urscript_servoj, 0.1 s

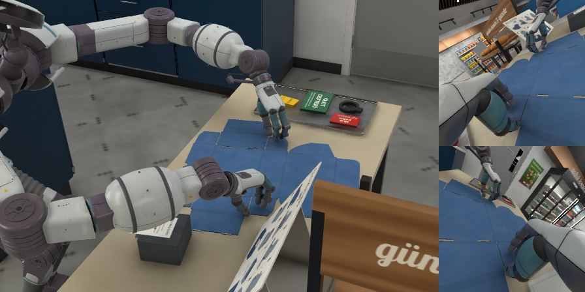R joints 115 46 -80 84 97 -43 -20, 909 -162 26, 14 16 -98, 62 76 21, 29, tips 22 33 153, 30 83 155, 6 84 154. L joints 120 49 -88 81 106 -41 -27, 916 216 26, 13 -15 -98, -64 74 -20, 29, tips 21 -33 153, 30 -83 155, 6 -84 154. Torso joints 278. Base. Camera 1119 -1366 1084, -20 80 -57, 98 21 -4
servoj([2.0032, 0.8103, -1.4046, 1.4660, 1.6865, -0.7477, -0.3526]) # right
rq_move(192) # right
set_thumb([0.022, 0.033, 0.153]) # right
set_index([0.030, 0.083, 0.155]) # right
set_middle([0.006, 0.084, 0.154]) # right
servoj([2.0867, 0.8580, -1.5285, 1.4109, 1.8518, -0.7228, -0.4762]) # left
rq_move(192) # left
set_thumb([0.021, -0.033, 0.153]) # left
set_index([0.030, -0.083, 0.155]) # left
set_middle([0.006, -0.084, 0.154]) # left
set_torso([0.278])
set_base([0.000, 0.000, 0.0000])

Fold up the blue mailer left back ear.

servoj([1.9963, 0.8098, -1.4001, 1.4619, 1.6915, -0.7511, -0.3583]) # right
rq_move(180) # right
set_thumb([0.024, 0.027, 0.154]) # right
set_index([0.030, 0.084, 0.155]) # right
servoj([2.0826, 0.8571, -1.5266, 1.4071, 1.8584, -0.7239, -0.4804]) # left
rq_move(183) # left
set_thumb([0.023, -0.030, 0.154]) # left
set_index([0.030, -0.084, 0.155]) # left
set_middle([0.005, -0.084, 0.154]) # left
set_base([0.000, 0.000, 0.0001])
